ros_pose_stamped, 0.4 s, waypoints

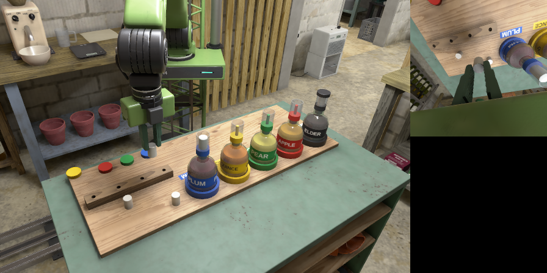R 941 -53 169, 1 -1 -100, -49 87 -1, 21. Base. Camera 1564 29 638, -82 6 -58, 6 100 2
pose: {position: {x: 0.9413, y: -0.0528, z: 0.1691}, orientation: {x: -0.251, y: 0.968, z: -0.004, w: 0.005}}
gripper: {position: 0.0210}
base: {forward: 0.0000, left: 0.0000, turn_left: 0.000}

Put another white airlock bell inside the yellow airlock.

pose: {position: {x: 0.8812, y: 0.0222, z: 0.2070}, orientation: {x: -0.251, y: 0.968, z: -0.003, w: 0.002}}
gripper: {position: 0.0002}
